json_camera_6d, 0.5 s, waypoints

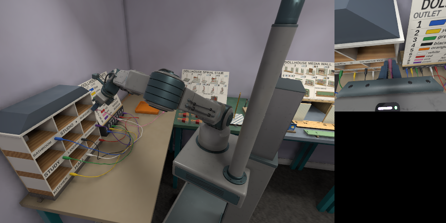R -370 -19 797, -69 57 45, 16 -48 86, 10. Base. Camera 1426, 2 -87 -49
{"arm": {"position": [-0.370, -0.019, 0.797], "rotation": [-0.706, -0.668, -0.234, 0.165, -0.476, 0.864], "gripper": 0.010}, "base": [0.000, 0.000, 0.000]}

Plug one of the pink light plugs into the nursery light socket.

{"arm": {"position": [-0.369, -0.019, 0.796], "rotation": [-0.700, -0.673, -0.238, 0.165, -0.477, 0.863], "gripper": 0.025}, "base": [0.000, 0.000, 0.000]}
